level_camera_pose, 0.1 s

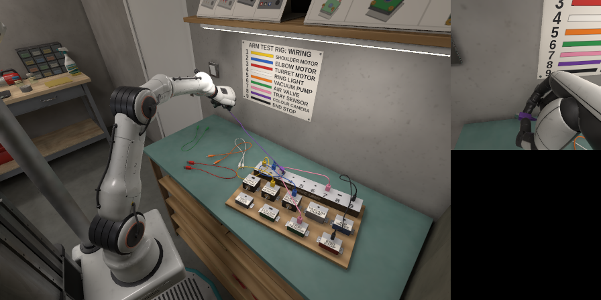R -57 551 1146, -18 83 53, 94 -1 33, 0, tips 24 54 153, 27 81 157, 9 64 89, -14 62 79, -31 60 72. Base. Camera 731, -4 60 80, 100 7 0
R486638536482583553594499533000t500500500i500500500m500500500r500500500l500500500 B500500500

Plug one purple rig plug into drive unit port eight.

R486633537489583555598500518000t503518491i503480488m500500499l501500500
